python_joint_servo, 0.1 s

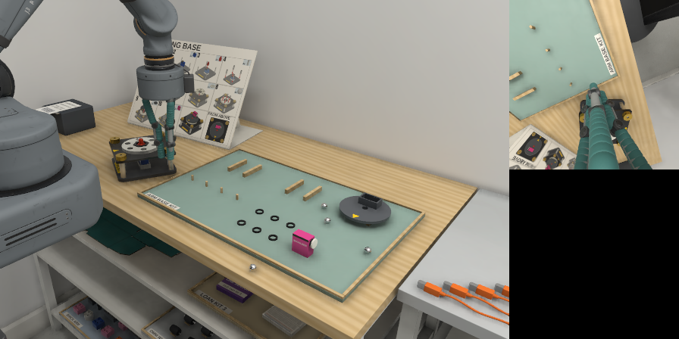R joints -83 87 32 108 -13 46 57, 437 122 900, 0 -1 -100, -96 -29 1, 12. Torso joints 753. Camera -171 -648 1319, 69 58 -43, 64 -77 1
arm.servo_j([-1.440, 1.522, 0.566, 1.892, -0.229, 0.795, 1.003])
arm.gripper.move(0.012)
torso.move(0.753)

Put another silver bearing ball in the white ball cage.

arm.servo_j([-1.534, 1.482, 0.599, 1.793, -0.235, 0.869, 1.121])
arm.gripper.move(0.000)
torso.move(0.755)
